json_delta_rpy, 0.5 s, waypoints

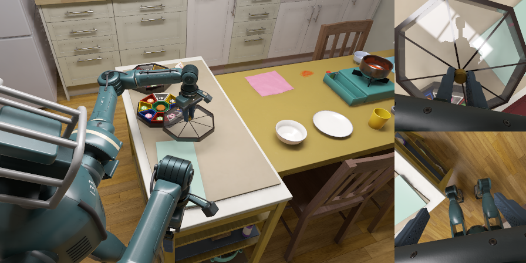R 352 21 254, 0 0 -100, 0 -100 0, 110. L 274 588 105, 1 -1 -100, -55 -84 0, 20. Base. Camera 438 -337 937, -10 71 -70, 98 18 5

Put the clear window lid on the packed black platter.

{"right": {"position": {"x": 0.0, "y": -0.2, "z": 0.0}}, "left": {"position": {"x": -114.9, "y": 82.2, "z": -8.4}, "rotation": {"roll": 0.3, "pitch": 0.2, "yaw": 1.5}, "grip": 0.01}, "base": {"forward": -0.2, "left": 0.2, "turn_left": 0.0}}
